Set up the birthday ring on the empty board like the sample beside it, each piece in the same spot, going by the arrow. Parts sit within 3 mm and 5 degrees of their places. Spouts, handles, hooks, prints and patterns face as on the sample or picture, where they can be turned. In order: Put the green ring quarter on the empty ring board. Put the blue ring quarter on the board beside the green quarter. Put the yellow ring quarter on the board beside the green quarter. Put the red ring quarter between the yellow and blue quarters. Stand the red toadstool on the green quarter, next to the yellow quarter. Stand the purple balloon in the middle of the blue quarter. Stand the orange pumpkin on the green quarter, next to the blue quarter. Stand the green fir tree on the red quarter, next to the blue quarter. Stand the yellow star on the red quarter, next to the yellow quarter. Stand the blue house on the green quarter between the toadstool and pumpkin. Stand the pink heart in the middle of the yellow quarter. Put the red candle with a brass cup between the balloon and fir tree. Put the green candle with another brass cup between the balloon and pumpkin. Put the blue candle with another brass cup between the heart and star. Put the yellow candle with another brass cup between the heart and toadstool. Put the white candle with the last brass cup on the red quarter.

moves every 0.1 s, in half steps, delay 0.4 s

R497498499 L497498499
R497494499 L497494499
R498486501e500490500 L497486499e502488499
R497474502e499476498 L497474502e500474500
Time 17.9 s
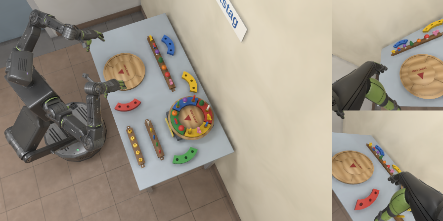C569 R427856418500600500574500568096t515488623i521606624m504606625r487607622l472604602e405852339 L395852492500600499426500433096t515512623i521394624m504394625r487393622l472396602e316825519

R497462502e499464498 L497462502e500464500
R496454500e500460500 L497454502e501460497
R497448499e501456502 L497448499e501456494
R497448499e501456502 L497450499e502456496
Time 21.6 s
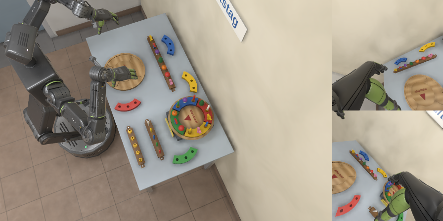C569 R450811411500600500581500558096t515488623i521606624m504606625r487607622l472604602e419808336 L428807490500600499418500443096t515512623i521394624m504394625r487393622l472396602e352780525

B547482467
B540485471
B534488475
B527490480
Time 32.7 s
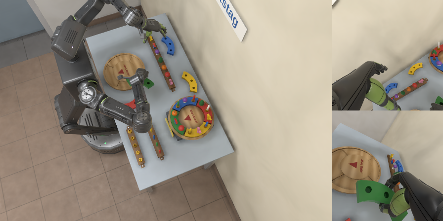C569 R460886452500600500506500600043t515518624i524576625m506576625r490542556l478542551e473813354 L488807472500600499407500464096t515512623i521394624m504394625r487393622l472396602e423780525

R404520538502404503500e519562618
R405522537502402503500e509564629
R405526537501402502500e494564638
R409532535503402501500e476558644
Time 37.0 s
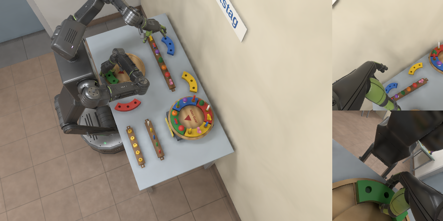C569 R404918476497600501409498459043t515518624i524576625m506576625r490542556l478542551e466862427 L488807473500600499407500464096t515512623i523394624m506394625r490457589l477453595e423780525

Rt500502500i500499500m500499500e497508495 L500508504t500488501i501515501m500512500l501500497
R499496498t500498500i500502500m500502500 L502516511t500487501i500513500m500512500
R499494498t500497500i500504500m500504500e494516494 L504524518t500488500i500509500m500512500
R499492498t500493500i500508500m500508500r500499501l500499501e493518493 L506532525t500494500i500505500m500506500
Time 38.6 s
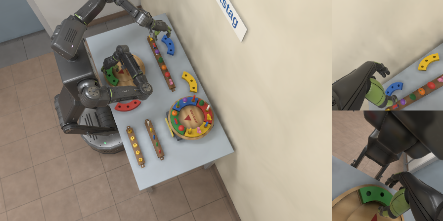C569 R414899473497600501402497479060t515509625i524584626m506584625r490540564l478540559e470861417 L499847504501600500407501464061t515491624i524415625m506415625r490460566l478461560e420803547

R575478465500554500500 L521600572501500497500e493552511
R574480464500552500500 L520600567e497552507
R572482460500552500500 L518602564
R568484458500552500500 L519600557
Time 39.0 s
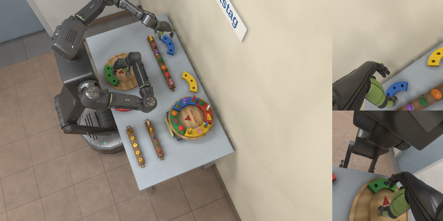C569 R431892466497600501402497520060t515509625i524584626m506584625r490540566l479539560e477857396 L505869520501600500407501464062t515492624i524415625m506415625r490460566l478461560e417815553

R565484457500554500500 L515590547
R563484454500554500500 L510576536501502497500
R562484452500554500500 L506560522
R557482451500552500500 L503544512
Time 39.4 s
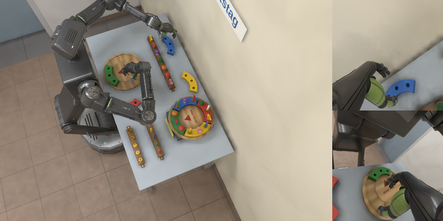C569 R448888458497600502417496556060t515509625i524584626m506584625r490540566l479539560e476853374 L510892535502600500407502464062t515492624i524414625m506415625r490460566l478461560e416826555

R555482447500554500500e463464424 L501536509e510516489
R551484442500554500500 L500528504
R549484442502552499500 L500520500
R545482439500552500500 L497514499
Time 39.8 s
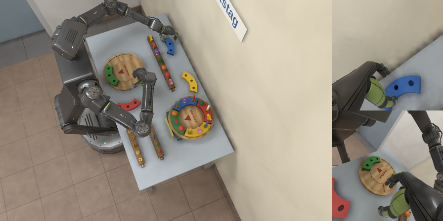C569 R462884448498600503447496585060t515509625i524584626m506584625r490540566l479539560e471848355 L513908542502600500406502465062t515492624i524414625m506415625r490460566l478461560e417837553

R541482437500554500500
R539482434499554498500
R536482433499552498500 L497498499
R532482431500552500500
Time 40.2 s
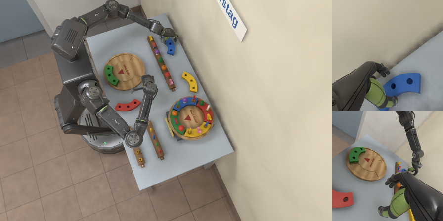C569 R474881435499600505484495599060t515509625i524584626m506584625r490540566l479539560e461841339 L513915543503600500406503465062t515492624i524414625m506415625r490460566l478461560e418840551

R530484427500554500500
R529484426500554500500
R527482422500554500500
R523482423500554500500
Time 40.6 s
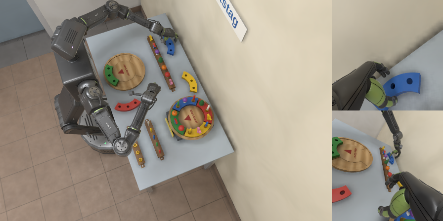C569 R483878420501600505525495597060t515509625i524584626m506584625r490540566l479539560e448832326 L513915543503600500406503465062t515492624i524414625m506415625r490460566l478461560e418840551

R520482422499552498500
R521482419499552498500
R519482417500554500500e449474489
R515484422500550500500e455482492
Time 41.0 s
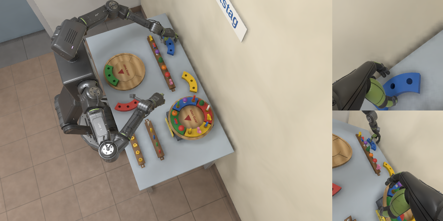C569 R489874403502600504562495579060t515509625i524584626m506584625r490540566l479539560e434821319 L513915543503600500406503465062t515492624i524414625m506415625r490460566l478461560e418840551

R515484432499544498500
R511486446499536498500
R509490457499528498500
R504492469500518500500
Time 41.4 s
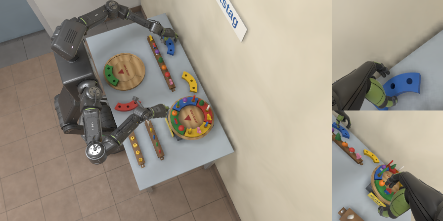C569 R494871385503600503588495548060t515509625i524584626m506584625r490540566l479539560e421813316 L513915543503600500406503465062t515492624i524414625m506415625r490460566l478461560e418840551

R500494486500510500500
hold
hold
hold
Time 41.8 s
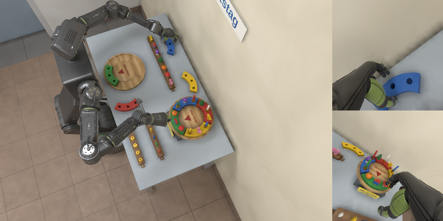C569 R497869374505600502597495525060t515509625i524584626m506584625r490540566l479539560e415810315 L513915543503600500406503465062t515492624i524414625m506415625r490460566l478461560e418840551

hold
hold
R495498503 L497496502
L495496503
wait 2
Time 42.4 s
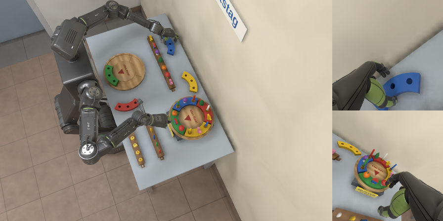C569 R497869373505600502597495522060t515509625i524584626m506584625r490540566l479539560e414810315 L513915543503600500406503465062t515492624i524414625m506415625r490460566l478461560e418840551

hold
L498504501500498500500
L500512500
L499520498
L497520499
